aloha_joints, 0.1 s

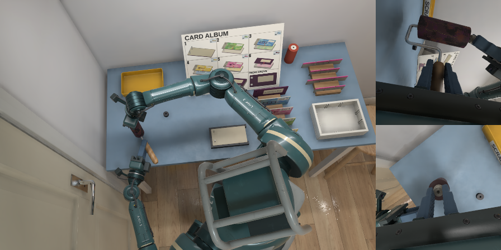R joints 90 14 -85 72 -101 79 -145, 587 -13 970, 27 14 -95, 40 -91 -2, 17. L joints 17 25 -32 96 -74 31 16, 510 17 895, 47 -88 -2, 1 -1 100, 21. Torso joints 371. Base. Camera 37 161 2119, 29 -24 -93, -76 -64 -7
[0.302, 0.428, -0.556, 1.669, -1.298, 0.548, 0.284, 0.19, 1.564, 0.243, -1.485, 1.256, -1.761, 1.387, -2.536, 0.15, 0.371, 0.000, 0.000, 0.000]

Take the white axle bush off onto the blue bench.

[0.299, 0.426, -0.554, 1.669, -1.296, 0.548, 0.278, 0.00, 1.583, 0.269, -1.475, 1.296, -1.747, 1.410, -2.524, 0.00, 0.371, 0.000, 0.000, 0.000]
